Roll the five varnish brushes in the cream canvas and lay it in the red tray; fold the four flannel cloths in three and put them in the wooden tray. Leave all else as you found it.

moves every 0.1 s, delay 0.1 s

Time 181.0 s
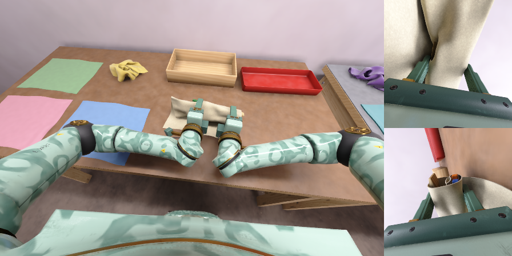C558 R538611331523524594494597477056e596581281 L510611338523524594506403523069e426588292

hold
L501499499500500500500
L501499499
hold
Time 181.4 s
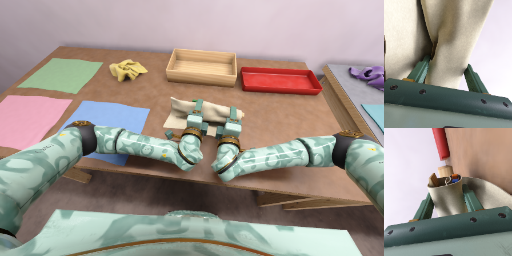C558 R538611331523517596495599484056e595582280 L510610338523517596504402517069e426588292

hold
hold
hold
hold
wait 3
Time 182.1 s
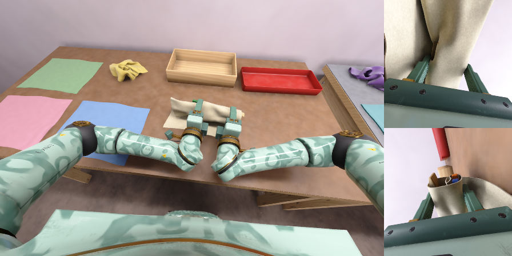C558 R538611331523517596495599484055e595582280 L510610338523517596504402517069e426588292

hold
hold
hold
hold
L500496501500500500516
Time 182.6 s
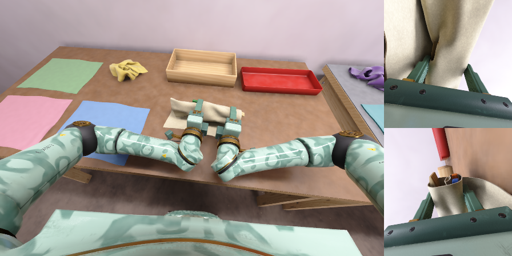C558 R538611331523517596495599484055e595582280 L510610337523518596504402517069e426588292

L500494501500500500530
R500499500500500499497 L500494498
L498496495499500500505
L498497496494500501500
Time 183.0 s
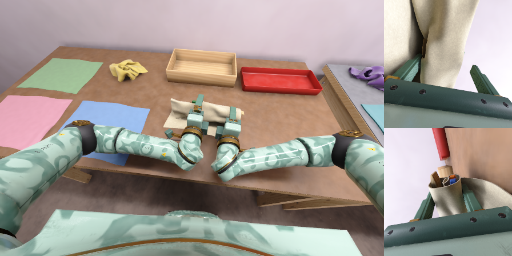C558 R538611331523517596496599483053e595582280 L510609337523518596504402517104e426588292

R500499499500500500497 L499498498488500503500
L500500500484500503500
R500500500500500500497 L500502500484500504500
R500500500 L500503500484500504500e502493505
